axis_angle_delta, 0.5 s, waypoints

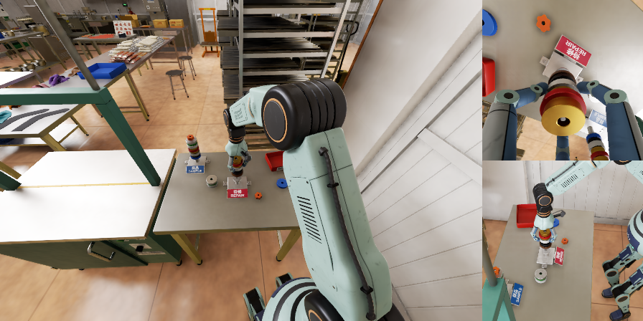R 539 20 155, -1 0 -100, 32 95 0, 52, tips 0 -34 147, 30 16 147, -29 17 146. Base. Camera 49 182 718, 65 -24 -72, -35 -94 0

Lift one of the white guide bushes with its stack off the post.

position: -0.7 2.0 7.5; rotation: -0.19 -0.97 0.12 0.1; gripper: 3.7; thumb: 0.0 2.3 -0.9; index: -2.7 -1.5 -1.3; middle: 2.6 -1.6 -1.3
